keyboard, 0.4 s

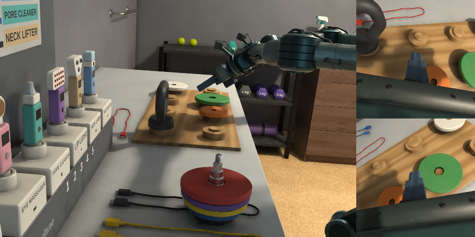R 172 285 1435, -71 61 36, 46 1 89, 0. L 94 295 1282, -70 62 35, 45 -1 90, 0. Base. Camera 434, 2 30 95, 100 -6 0

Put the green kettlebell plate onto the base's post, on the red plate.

B 0 0 -8.9
